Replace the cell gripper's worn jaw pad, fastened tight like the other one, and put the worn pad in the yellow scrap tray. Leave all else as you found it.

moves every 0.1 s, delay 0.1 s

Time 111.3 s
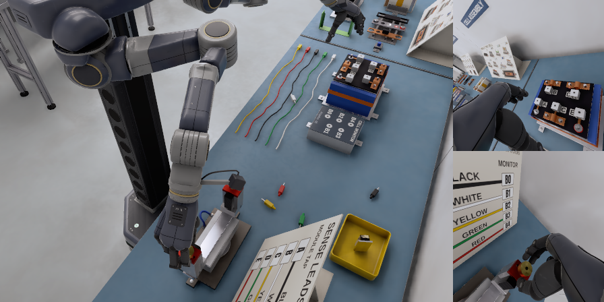C550 R478682333500600501479501402032t515523624i524570626m507571625r490540565l478539558e493621435 L598667518507600496405506469096t515512623i521394624m504394625r487393622l472396602e523653565

R498500500499467500500r500500501e500492486
R497500500500466500500
R498500500500464500500
R499500499500460500500
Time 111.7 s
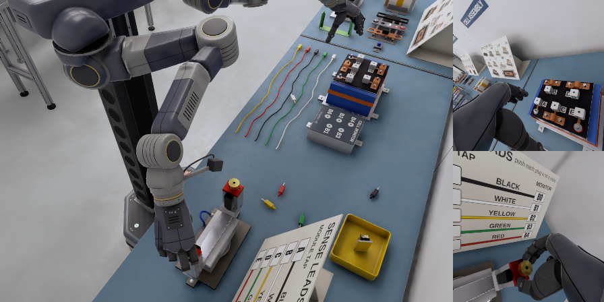C550 R477682334500600501530501405032t515523624i524570626m507571625r490540566l479539559e493615429 L598667518507600496405506469096t515512623i521394624m504394625r487393622l472396602e523654565

R499500499500455500500
R499500499500450499500e493501448
R498500500500447499500
R498499500500446500500e485504449
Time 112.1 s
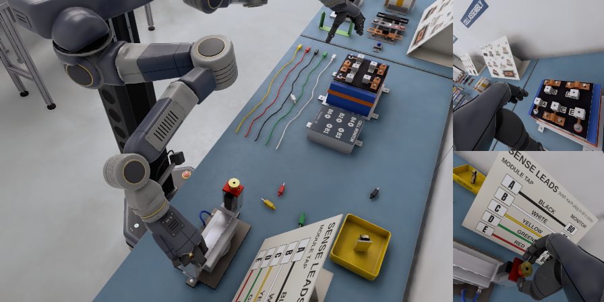C550 R478682333500600500585500447032t515523624i524570626m507571625r490540566l479539559e492616410 L598667518507600496405506469096t515512623i521394624m504394625r487393622l472396602e523654565

R498500501501446500500
R498500501501446500500e482503460
R498501501501446501500e479489463
R498500501501446500500e477477468
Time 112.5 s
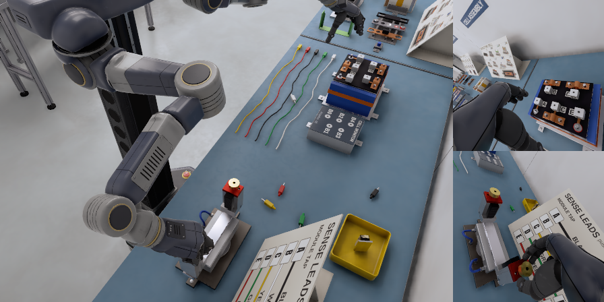C550 R478682333500600499596501527032t515523624i524570626m507571625r490540566l479539559e485618391 L598667518507600496405506469096t515512623i521394624m504394625r487393622l472396602e523654565

R498499501501446500500e477476473
R498498500500446500500e481485479
R499499499500447500500e488498486
R499500500500454500500e495504493
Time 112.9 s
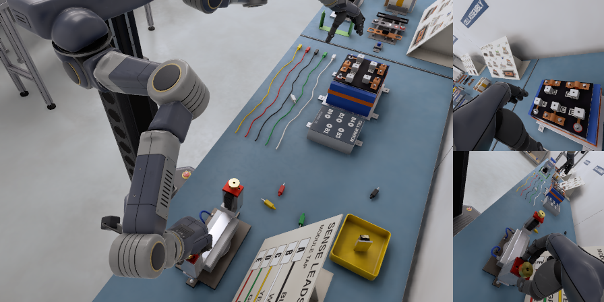C550 R477682333500600500544500590032t515523624i524570626m507571625r490540566l479539559e476609379 L598667518507600496405506469096t515512623i521394624m504394625r487393622l472396602e523654565

R499500500500463500500e499505497
R499499501500478500500
hold
hold
